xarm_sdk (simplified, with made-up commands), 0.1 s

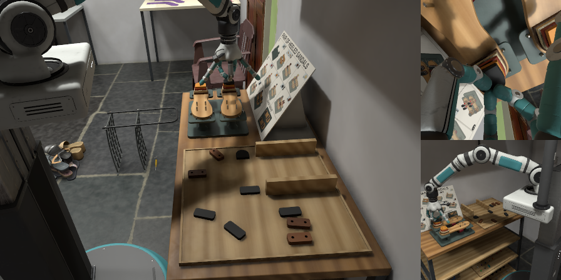R 630 377 924, 0 0 -100, 13 99 0, 7, tips 0 -12 131, 110 -36 132, 7 9 132, -7 9 132, -110 -36 131. Base. Camera 297 -762 1442, 17 81 -56, 97 -24 -4
arm.set_servo_cartesian([629.5, 377.1, 924.1, -179.9, 0.0, 172.5])
arm.set_gripper_position(39)
arm.move_thumb(0.0, -12.1, 131.0)
arm.move_index(110.2, -35.8, 131.7)
arm.move_middle(7.0, 8.7, 131.6)
arm.move_ring(-7.4, 8.9, 131.8)
arm.move_little(-110.4, -35.9, 131.5)
base.move(0.0, 0.0, 0.0)

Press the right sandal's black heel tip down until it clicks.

arm.set_servo_cartesian([628.9, 376.5, 919.2, -179.9, 0.0, 172.5])
arm.set_gripper_position(42)
arm.move_thumb(0.0, -12.2, 131.7)
arm.move_index(112.7, -36.7, 129.2)
arm.move_middle(6.7, 9.7, 132.1)
arm.move_ring(-6.8, 9.1, 132.1)
arm.move_little(-112.4, -36.9, 129.5)
base.move(0.1, 0.0, 0.0)
